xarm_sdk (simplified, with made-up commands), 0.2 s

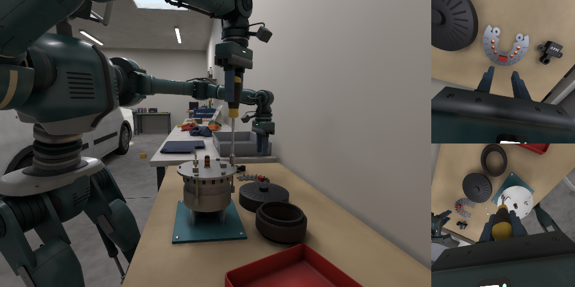R 505 32 340, -1 2 -100, -35 -94 -1, 29. L 574 339 134, 0 0 -100, -46 89 0, 38. Base. Camera 595 -518 327, -24 95 -19, 97 24 0
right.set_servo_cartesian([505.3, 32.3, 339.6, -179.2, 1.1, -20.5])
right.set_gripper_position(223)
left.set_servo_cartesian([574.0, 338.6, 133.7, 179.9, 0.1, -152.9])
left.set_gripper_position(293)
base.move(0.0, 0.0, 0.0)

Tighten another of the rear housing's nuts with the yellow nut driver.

right.set_servo_cartesian([504.5, 32.9, 339.6, -179.1, 0.4, 9.0])
right.set_gripper_position(0)
left.set_servo_cartesian([573.7, 338.7, 133.3, 179.9, 0.1, -152.9])
